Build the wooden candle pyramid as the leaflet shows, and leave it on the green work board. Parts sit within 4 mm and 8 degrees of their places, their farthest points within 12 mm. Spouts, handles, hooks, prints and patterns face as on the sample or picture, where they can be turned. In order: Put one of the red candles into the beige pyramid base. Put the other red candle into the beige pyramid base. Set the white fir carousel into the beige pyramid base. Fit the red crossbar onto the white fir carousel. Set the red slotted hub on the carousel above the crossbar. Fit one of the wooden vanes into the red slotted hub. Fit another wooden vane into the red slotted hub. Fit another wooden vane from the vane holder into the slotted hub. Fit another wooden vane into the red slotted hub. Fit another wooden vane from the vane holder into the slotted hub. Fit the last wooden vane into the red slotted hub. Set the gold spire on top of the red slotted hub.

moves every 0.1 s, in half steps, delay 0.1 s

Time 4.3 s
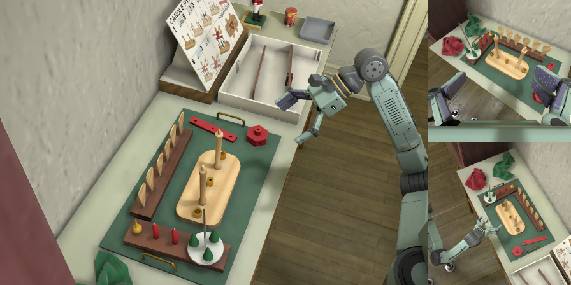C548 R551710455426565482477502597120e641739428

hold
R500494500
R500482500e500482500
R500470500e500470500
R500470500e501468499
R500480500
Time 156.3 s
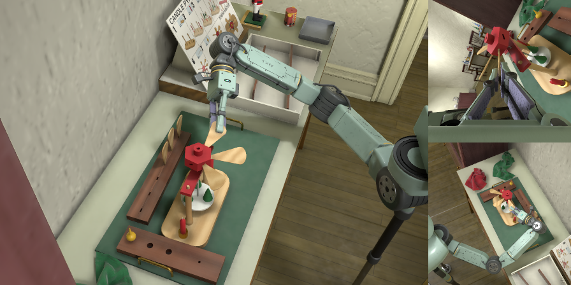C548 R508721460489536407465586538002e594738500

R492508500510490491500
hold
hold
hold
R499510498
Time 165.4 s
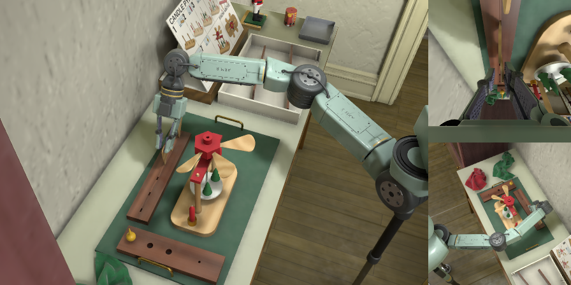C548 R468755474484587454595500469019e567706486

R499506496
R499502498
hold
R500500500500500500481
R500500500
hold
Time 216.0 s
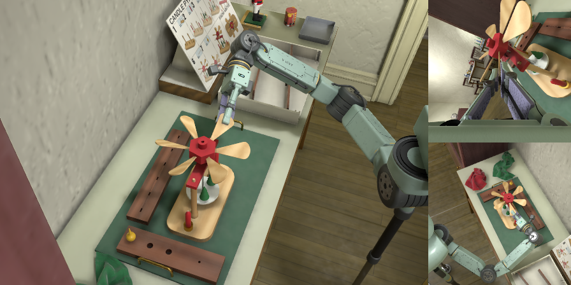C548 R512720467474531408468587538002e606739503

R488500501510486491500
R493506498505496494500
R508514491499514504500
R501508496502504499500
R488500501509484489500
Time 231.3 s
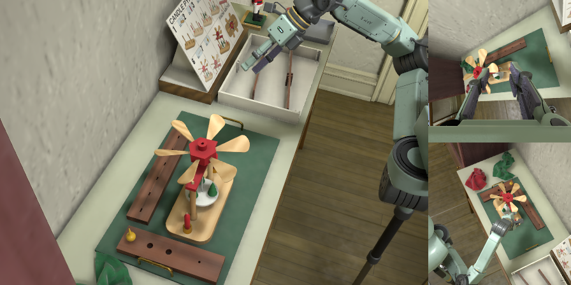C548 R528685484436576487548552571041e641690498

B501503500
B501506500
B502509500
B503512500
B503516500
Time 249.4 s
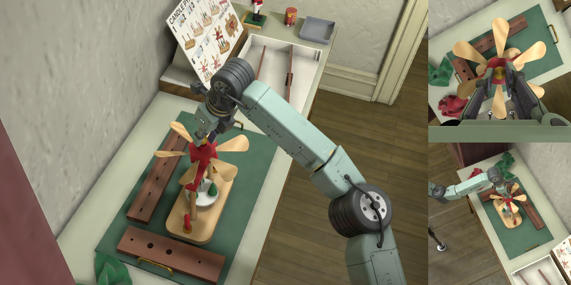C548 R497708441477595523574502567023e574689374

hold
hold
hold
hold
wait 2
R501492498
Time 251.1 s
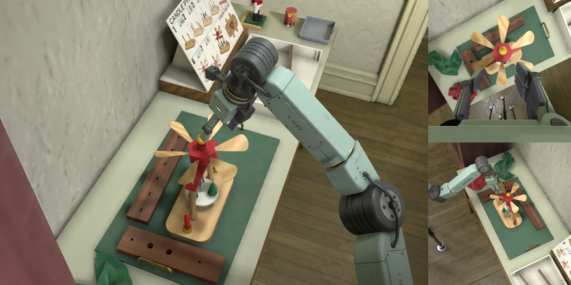C548 R505687428477595523574502567068e578684373

hold
hold
hold
hold
hold
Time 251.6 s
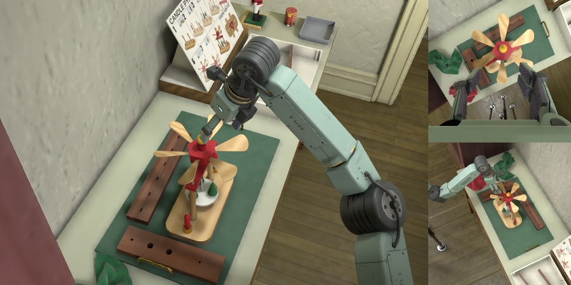C548 R506686427477595522574502567075e579684373

hold
hold
hold
hold
hold
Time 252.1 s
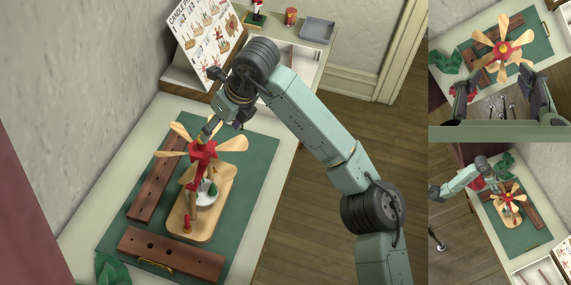C548 R506686427477595522574502567075e579684373

done
